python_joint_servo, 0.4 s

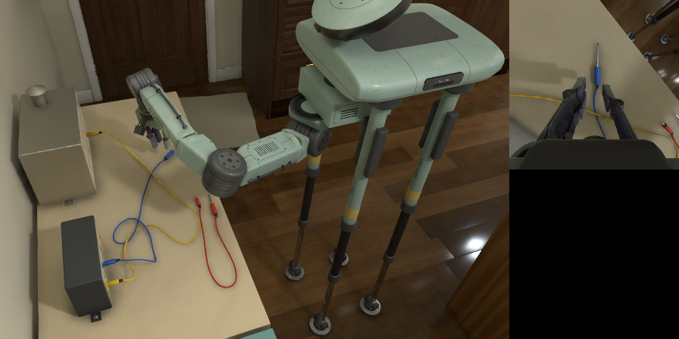R joints -31 101 75 103 -114 -97 60, 638 -204 935, -13 -12 -98, -70 72 1, 28. Torso joints 598. Base. Camera 780 910 1859, -28 -67 -69, -93 36 3
arm.servo_j([-0.549, 1.764, 1.308, 1.798, -1.985, -1.693, 1.040])
arm.gripper.move(0.028)
torso.move(0.598)
base.move(0.000, 0.000, 0.000)

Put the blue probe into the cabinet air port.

arm.servo_j([-0.565, 1.727, 1.335, 1.849, -1.942, -1.666, 1.023])
